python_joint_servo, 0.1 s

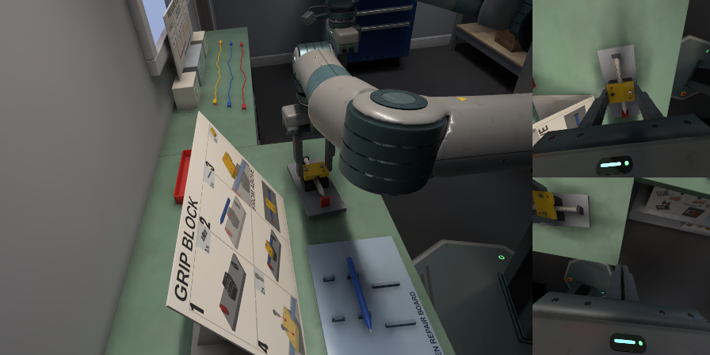R joints 100 34 -85 112 102 -97 -120, 536 -133 151, 0 0 -100, 32 -95 0, 3. L joints 101 30 -100 106 -83 83 9, 576 113 66, 0 0 -100, -91 -41 0, 59. Torso joints 603. Base. Camera 498 778 597, 22 -74 -64, -97 -21 -9
right.servo_j([1.747, 0.598, -1.482, 1.957, 1.776, -1.691, -2.090])
right.gripper.move(0.003)
left.servo_j([1.758, 0.528, -1.747, 1.851, -1.443, 1.447, 0.151])
left.gripper.move(0.059)
torso.move(0.603)
base.move(0.000, 0.000, 0.000)

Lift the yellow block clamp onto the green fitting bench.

right.gripper.move(0.000)
left.servo_j([1.763, 0.536, -1.745, 1.863, -1.439, 1.450, 0.154])
left.gripper.move(0.049)
